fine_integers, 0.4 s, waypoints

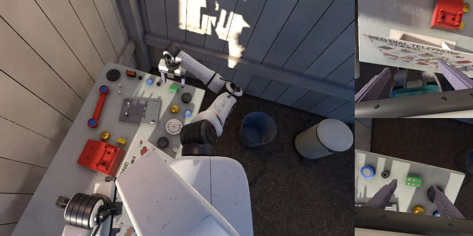R 149 -640 68, 0 0 -100, -97 24 0, 89. L 302 -33 318, 0 0 -100, 0 -100 0, 128. Base. Camera 103 -60 1058, 2 -36 -93, -100 -3 -1
14912,-64012,6842,-19397,24707,73,8940,30250,-3253,31799,31406,4,-5,12800,0,0,0

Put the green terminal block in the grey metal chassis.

14905,-64005,6542,-19283,24784,-63,6840,30236,-3276,31787,31405,8,-11,12800,-19,0,-4
